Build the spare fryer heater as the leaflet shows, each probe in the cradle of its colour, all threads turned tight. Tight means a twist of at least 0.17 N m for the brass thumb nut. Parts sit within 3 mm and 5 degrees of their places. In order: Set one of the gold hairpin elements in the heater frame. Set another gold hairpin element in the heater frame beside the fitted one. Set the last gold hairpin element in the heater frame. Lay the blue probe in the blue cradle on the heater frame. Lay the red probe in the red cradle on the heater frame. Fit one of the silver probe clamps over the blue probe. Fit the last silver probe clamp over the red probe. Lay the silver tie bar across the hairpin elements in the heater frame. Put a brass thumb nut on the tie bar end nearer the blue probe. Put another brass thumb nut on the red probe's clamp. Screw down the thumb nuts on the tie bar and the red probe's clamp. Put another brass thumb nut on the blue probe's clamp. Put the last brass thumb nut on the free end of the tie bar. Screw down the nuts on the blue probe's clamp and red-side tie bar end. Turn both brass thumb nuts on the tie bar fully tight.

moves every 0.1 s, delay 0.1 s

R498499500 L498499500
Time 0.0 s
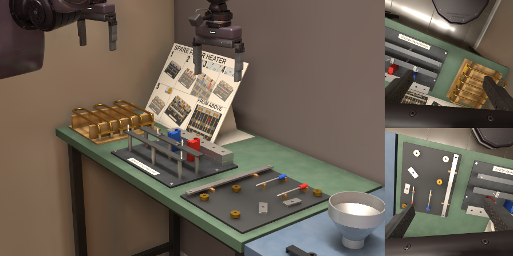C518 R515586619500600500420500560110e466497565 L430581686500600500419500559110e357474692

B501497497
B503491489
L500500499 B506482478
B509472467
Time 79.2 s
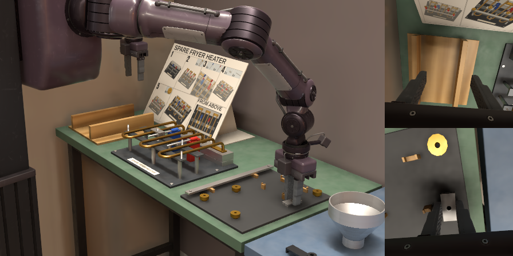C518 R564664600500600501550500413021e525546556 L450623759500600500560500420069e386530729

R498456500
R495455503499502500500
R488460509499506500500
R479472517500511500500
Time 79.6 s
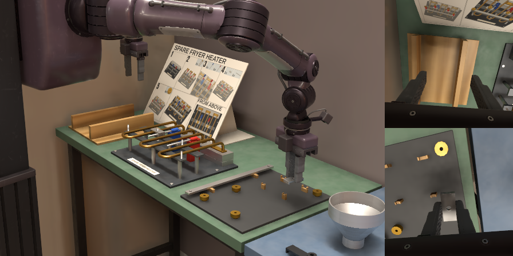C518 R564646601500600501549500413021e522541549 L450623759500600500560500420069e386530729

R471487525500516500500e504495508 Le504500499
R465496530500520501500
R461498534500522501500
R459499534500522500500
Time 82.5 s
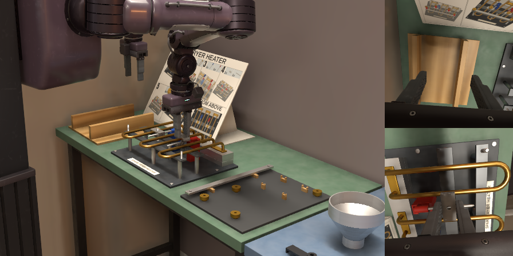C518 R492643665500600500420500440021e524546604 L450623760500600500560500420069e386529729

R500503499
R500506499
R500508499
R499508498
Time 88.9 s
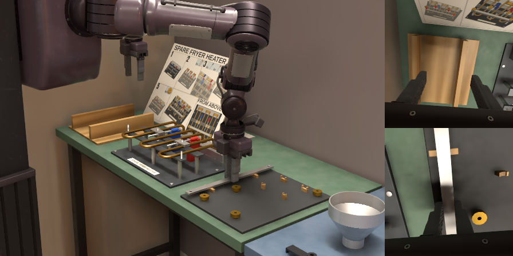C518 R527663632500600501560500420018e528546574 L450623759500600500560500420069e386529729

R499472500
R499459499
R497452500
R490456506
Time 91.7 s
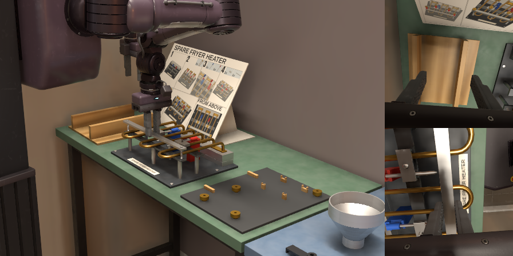C518 R470643669500600500420500439018e516546619 L450623760500600500560500420069e386529729

hold
R501502499
R501505499500501500500
R500507498
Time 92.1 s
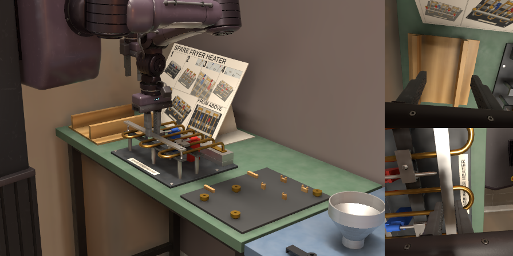C518 R471644669500600499420500440018e516546619 L450623760500600500560500420069e386529729

R500506498
R500506498
R500505498
R499503499
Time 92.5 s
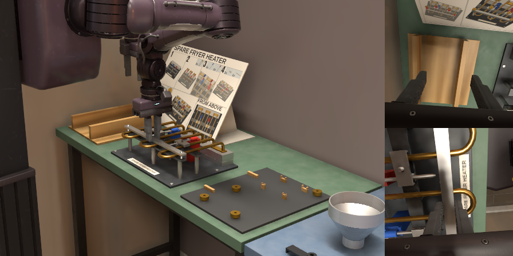C518 R471648669500600499420500441018e516548619 L450623760500600500560500420069e386529729

hold
R500500499
hold
R500501499500500500520
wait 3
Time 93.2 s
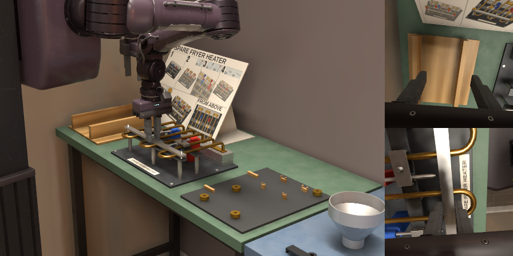C518 R471648669501600499420500441018e516549619 L450623759500600500560500420069e386529729

hold
hold
R500497498
R500487498
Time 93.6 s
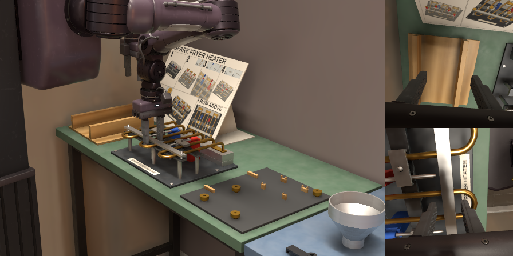C518 R471648669501600499420500441038e515549619 L450623760500600500560500420069e386529729

R501478496
R507478486500497500500e510484487
R515484474500493500500
R521492463500490500500
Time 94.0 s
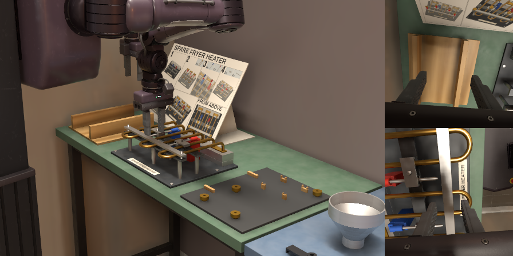C518 R473640665501600500422500438038e518544617 L450623760500600500560500420069e386529729

R524497457500488500500
R525499456500488500500
R525500457500488500500e514493452
R525500456500488500500e510492449
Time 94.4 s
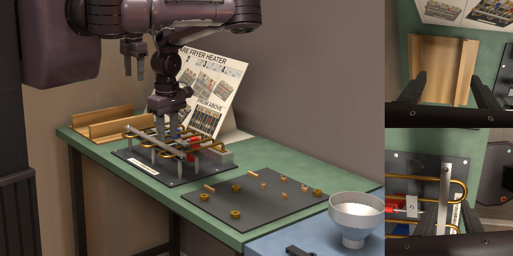C518 R484639647501600500434500425038e526541598 L450623759500600500560500420069e386529729

R524500457500488500500
R524500456499488500500
R525499456499488500500
R525500457500488500500
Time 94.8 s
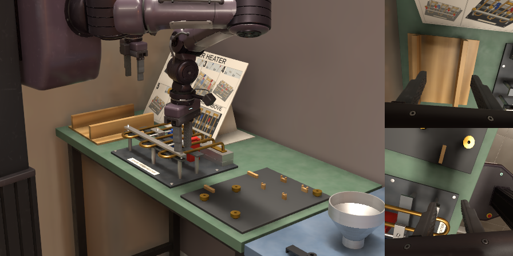C518 R494639627500600500449500414038e528539573 L450623759500600500560500420069e386530729

R524501458500488500500
R521506462500489500500
R517514469500491499500
R511525480499494499500
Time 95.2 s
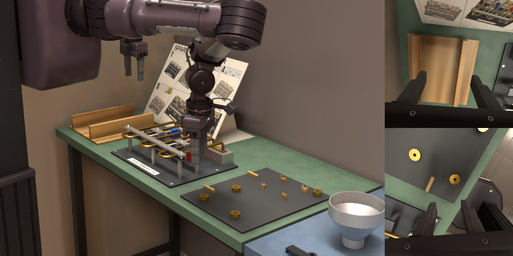C518 R505641610500600501465500406038e521540546 L450623759500600500560500420069e386530729

R506532490
R502528496500499500500
R500519499e502509504
R499509499
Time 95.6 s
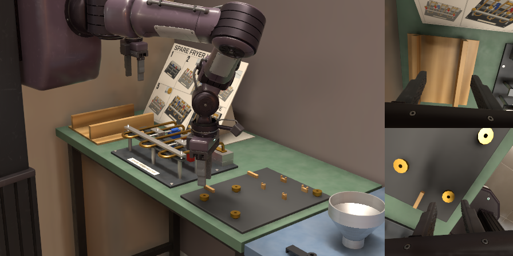C518 R507654605500600500469500405038e520543544 L450623759500600500560500420069e386530729

R498502499
hold
hold
R500506501
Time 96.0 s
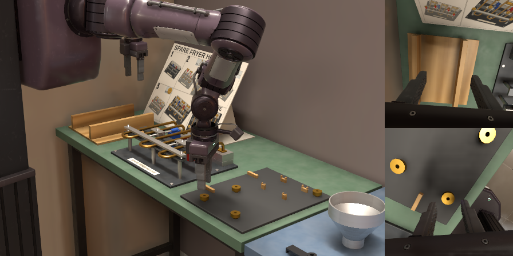C518 R507655605500600500469500405038e520545544 L450623759500600500560500420069e386529729

R500513501
R499516500
R499516500
R499514499
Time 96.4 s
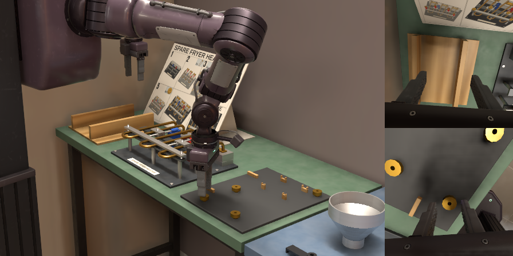C518 R507661606500600500469500405038e521546547 L450623759500600500560500420069e386530729

R499511499
R499506499
hold
hold
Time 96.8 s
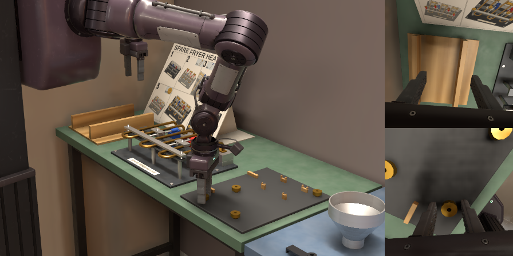C518 R507665606500600500469500405038e522548549 L450623759500600500560500420069e386529729

hold
R499499500500500500462
hold
hold
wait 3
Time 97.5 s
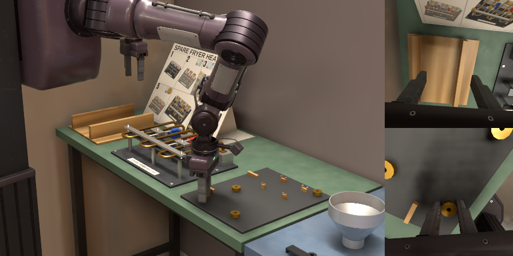C518 R507665606500600500469500405024e522548549 L450623759500600500560500420069e386529729

hold
hold
R499492499
R499480499
R499467500
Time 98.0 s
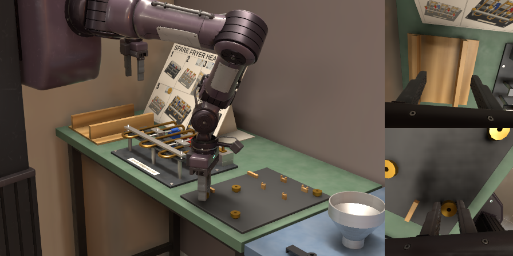C518 R507663606500600500469500405024e522548548 L450623759500600500560500420069e386530729

R499457500
R497455503500499500500
R492459510500498500500
R486470521499495500500e513492524
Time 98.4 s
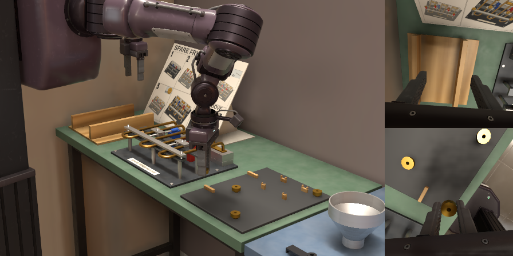C518 R506644607500600501470501405024e518543541 L450623759500600500560500420069e386529729

R479485532499493500500
R474495539499492500500
R471499542500490500500
R471499543501490500500
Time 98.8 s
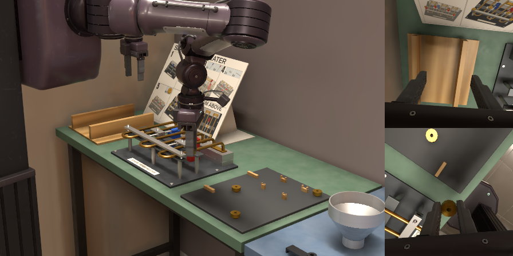C518 R497639622500600499480500402024e526542557 L450623759500600500560500420069e386529729

R470499543501491500500e503501566
R470499543500491500500
R471499543500490500500
R471499543501490501500e487497557
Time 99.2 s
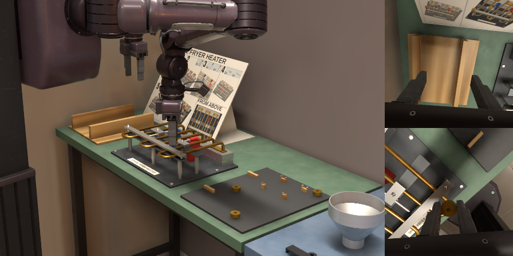C518 R485639642501600499495500400024e528543586 L450623759500600500560500420069e386529729

R471499542501490501500e483490557 Le503505500
R471499542501490500500e479495552
R472499542500491500500e477501546
R472498543500491500500e473502544
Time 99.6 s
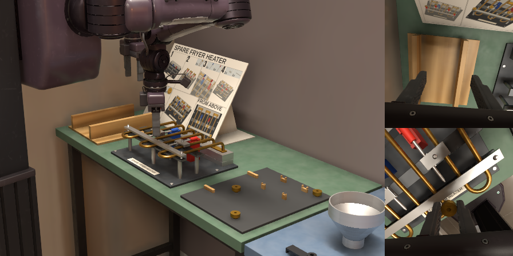C518 R472639661500600500511500401024e521541611 L450623760500600500560500420069e385530729

R472499542501490500500e471502540
R472499542501490500500
R472499542501491500500
R473499540501491500500e463495533
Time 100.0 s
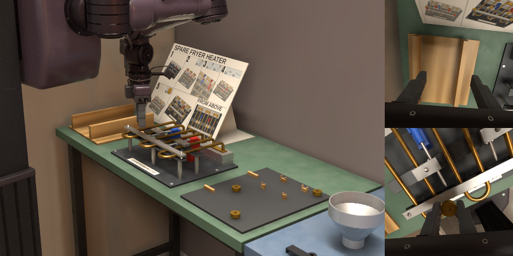C518 R460639681500600499525499403024e508541630 L450623760500600500560500420069e385530729

R475499537501491500500e461489530
R480503529501493500500
R489509516501496500500
R496510506
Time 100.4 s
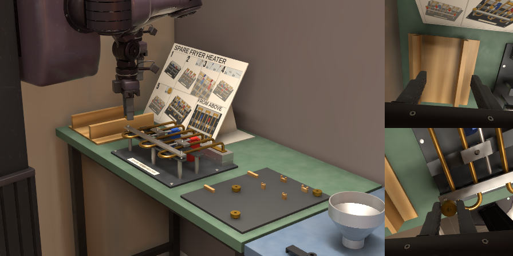C518 R450640697500600500537500407024e492539643 L450623760500600500560500420069e386529729

R500504501
hold
hold
hold
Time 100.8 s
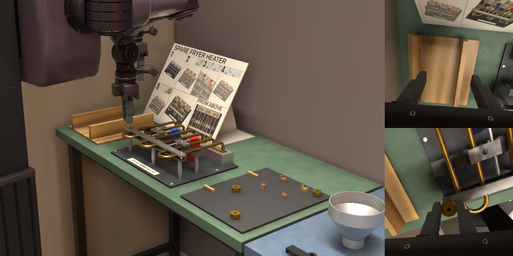C518 R449642698500600500537500407024e490541644 L450623759500600500560500420069e386529729

hold
hold
R501500497
hold
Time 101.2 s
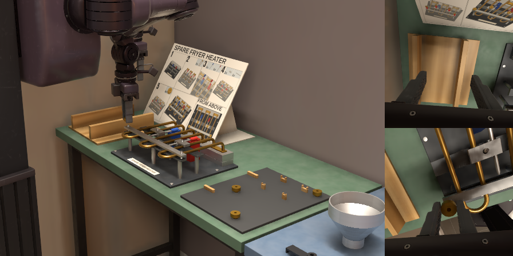C518 R449642698500600500537500407024e490541644 L450623760500600500560500420069e386529729

R500499498
hold
hold
R500502498
R500505498
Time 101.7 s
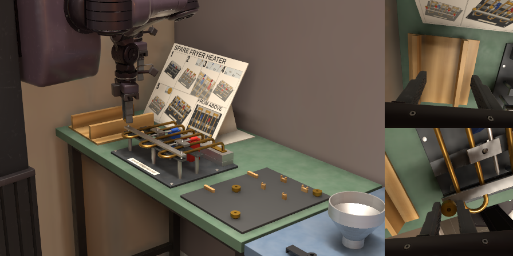C518 R449642698500600500537500407024e490541644 L450623760500600500560500420069e386529729

R499505498
R499504498
R500503498
R500504498500504500500
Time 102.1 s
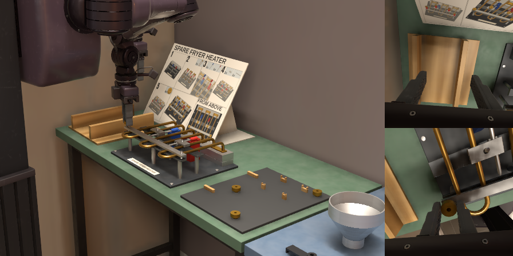C518 R449644697501600500537500407024e489542644 L450623760500600500560500420069e386529729

R499502499500524500500
R499502499500545500500
R499502499500555501500
R499502499500557501500
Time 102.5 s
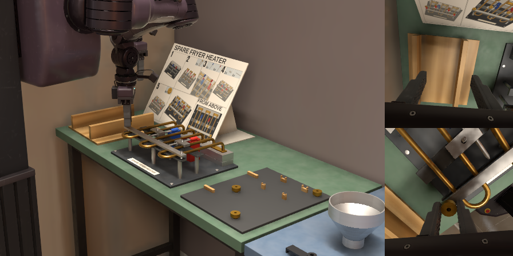C518 R449645697501600500491500400024e490546643 L450623759500600500560500420069e386529729

R499502499500557501500e500516497
R499502499500553500500e498504500
R499501499500533500500
R499501499500512501500
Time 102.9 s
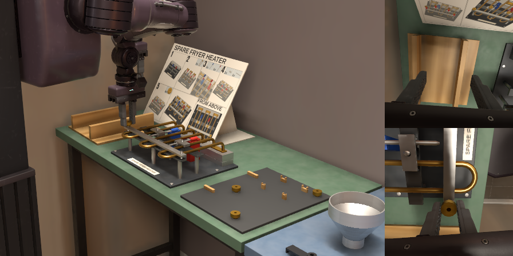C518 R449645697501600499423500436024e490552642 L450623759500600500560500420069e386529729

hold
hold
R499502499500500500514
hold
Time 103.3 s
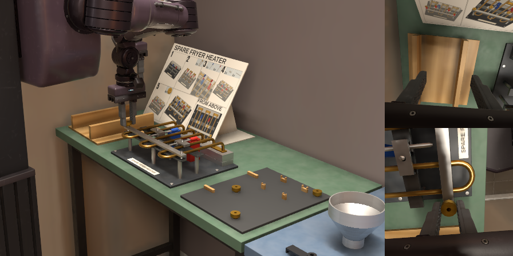C518 R449645697501600499420500440024e490552642 L450623759500600500560500420069e386529729

hold
hold
hold
hold
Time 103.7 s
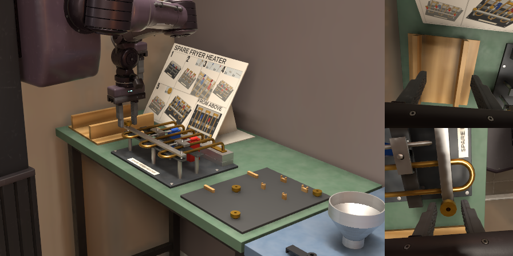C518 R449646698501600499420500440038e490552642 L450623760500600500560500420069e386529729

R501492498e501493500
R501481498e502480502
R508480491501494500500e510472499
R521489478501483500500e523473489
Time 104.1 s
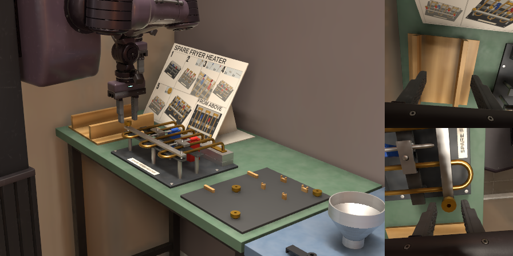C518 R450641697501600500421500439038e491548643 L450623760500600500560500420069e386529729

R532497468500476500500e531481480
R537499464500472500500e534486474
R537500463500471500500
R536499463499471500500
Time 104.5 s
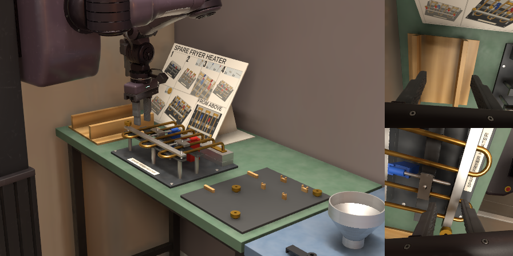C518 R464639683501600501449501414038e504538634 L450623759500600500560500420069e386529729

R536499463499471500500
R537499464500471500500
R537500464500471500500
R537500463500471500500
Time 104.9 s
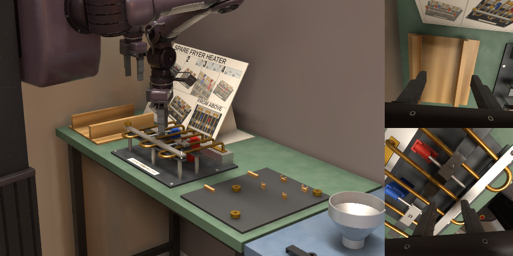C518 R480639667501600500492500400038e517532618 L450623760500600500560500420069e386529729

R537500463500472500500
R537499463500472500500e516499456
R537499464500471500500e515507451
R537500463500470500500e512511447
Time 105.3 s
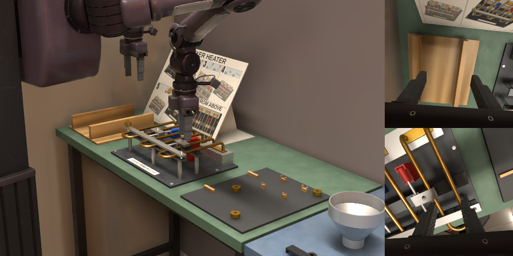C518 R497639651500600500535500406038e525529599 L450623760500600500560500420069e386529729

R537500463500470500500e507511448
R537500464500471499500e502511452
R536499464500471499500e498510454
R535499465500472500500e496506458
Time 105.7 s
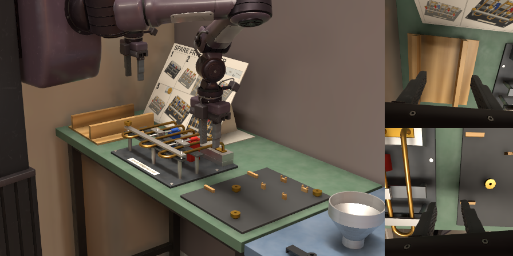C518 R513639635500600501573500431038e528533574 L450623759500600500560500420069e386530729

R532502468500474500500e494506465
R527509472500478499500e495508476
R520517479499483499500e498511488
R512528488500490499500e500509502
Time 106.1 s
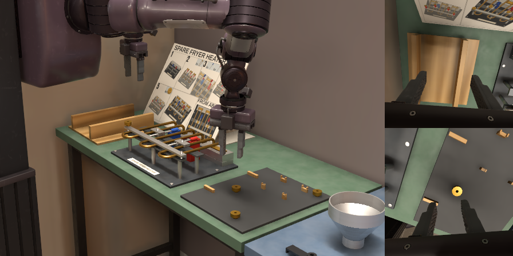C518 R527642621500600501592500462038e525537557 L450623759500600500560500420069e386529729

R505532494500495500500
R501525499
R499515500
hold
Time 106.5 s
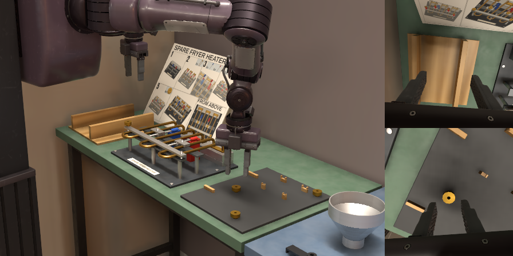C518 R529654619499600500595501469038e526540558 L450623759500600500560500420069e386529729

R499500499
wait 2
R499499500
hold
R498499501
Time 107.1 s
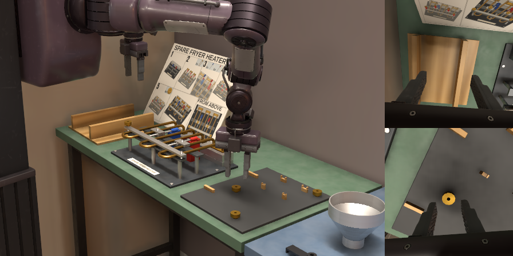C518 R529655619500600500595500469038e526541559 L450623759500600500560500420069e386529729

R498499501
hold
R499499500
hold
R499500500e501505501
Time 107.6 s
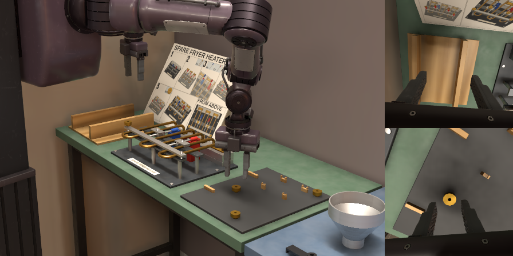C518 R529655620500600500595500469038e526541559 L450623759500600500560500420069e386529729

R499506499
R499512498
R500515499
R499517498e500514506
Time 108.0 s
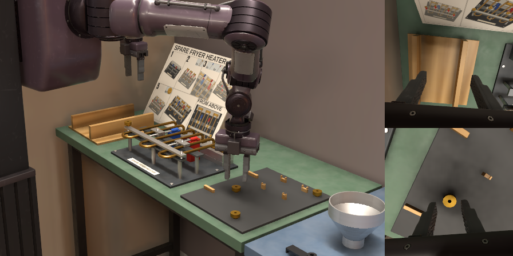C518 R529658620500600500595500469038e526543560 L450622759500600500560500420069e385530729

R500514499
R499511499
R499505500
hold
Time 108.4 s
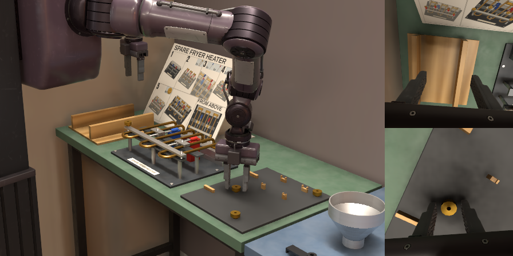C518 R529665619500600500595500469038e526548561 L450623759500600500560500420069e386530729

R499499499
hold
hold
hold
R499499500500500500462 L499499499500500500466
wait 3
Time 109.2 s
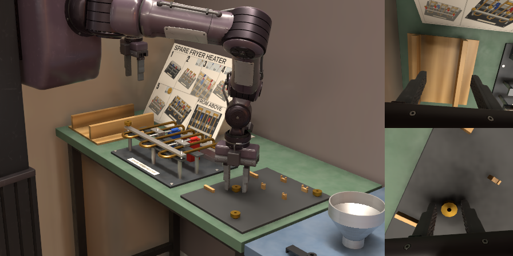C518 R529665619500600500595500469038e526548561 L450623759500600500560500420069e386530729

hold
hold
hold
hold
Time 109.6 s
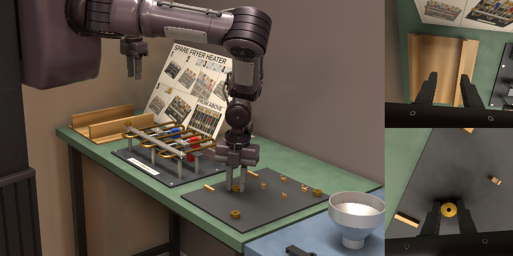C518 R529665619500600500595500469024e526548561 L450623759500600500560500420036e386530729

R499494499 L498501497500494500500
R499484499 L498502491500483500500
R499473500 L499503484500471500500
R499463500 L499504478500460500500e496504501
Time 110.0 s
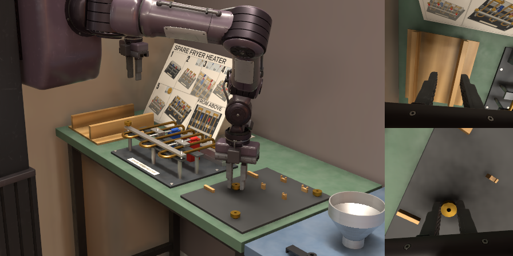C518 R529660619500600501595500469024e526545558 L450623757500600500573500432036e384532730

R498459500500499500500 L498505475500452500500e496503501
R497460501500497500500 L499505474501449500500e499499500
R494467507499491500500 L499506474500449500500e500501500
R488478513499482500500 L499505474500449500500e500501500
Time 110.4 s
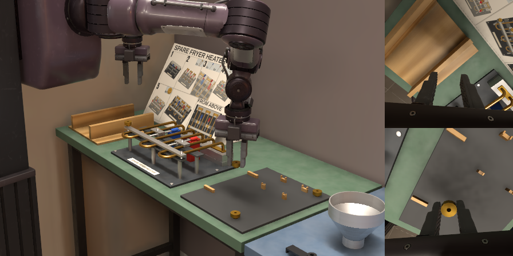C518 R529645620500600501596500471024e524541553 L450626747500600500599500489036e382532730

R483488520500473500500 L499506474500448500500e501504500
R478495525500466500500 L499506475500448500500e502503500
R475498529500461500500 L498506474499449500500e503504500
R472499532500458500500 L499505474500449500500e501509501
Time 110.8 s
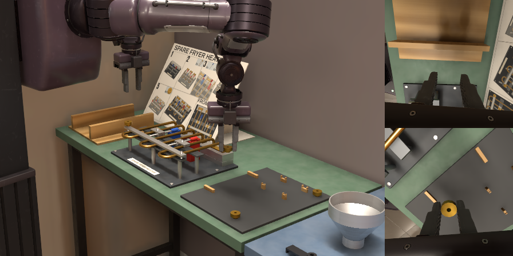C518 R521639630500600500598500518024e527538565 L450629734500600500571500571036e381533730

R471500532500456500500 L499506474500449500500e504505500
R472499533500455500500 L499506474500448500500e504501500
R472499533501455500500 L499505474500449500500e504507500
R471499532501455500500e495494545 L499505474500450500500e505512500
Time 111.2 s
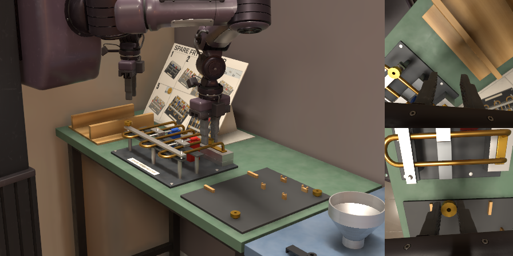C518 R510639643500600500571500570024e528537579 L450631724500600500509500600036e382534730

R472499531500456500500 L499506473500455500500e505514501
R474499530500459500500 L499507471500464500500e507513499
R477500526500464500500 L499510468500476500500e510511500
R481501521500470500500e490498530 L500511465500488500500e511510499
